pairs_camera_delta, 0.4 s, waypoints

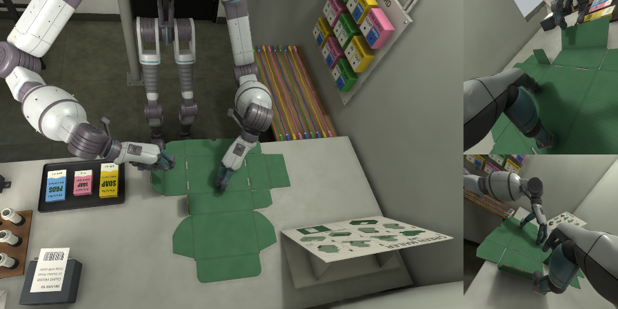R -250 46 995, 20 50 84, 98 -7 -20, 34, tips 23 21 141, 22 98 144, 9 54 93. L -14 63 1111, -16 52 84, 42 -74 53, 119, tips 22 12 151, 30 -129 154, 6 -130 155. Base. Camera 1005, 16 -49 -86

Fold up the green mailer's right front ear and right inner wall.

R: position x=-44 y=+20 z=+19 rotation rx=+0.1 ry=+0.2 rz=-0.8 grip=+2 thumb thumb_x=-1 thumb_y=-3 thumb_z=+1 index index_x=+0 index_y=+0 index_z=+0 middle middle_x=+0 middle_y=+0 middle_z=-1 | L: position x=-2 y=+7 z=+11 rotation rx=+0.6 ry=-0.1 rz=+0.7 grip=-1 thumb thumb_x=+4 thumb_y=-3 thumb_z=+1 index index_x=+0 index_y=+1 index_z=+0 middle middle_x=+0 middle_y=+0 middle_z=+1 | base forward=+0 left=+0 turn_left=+0.0
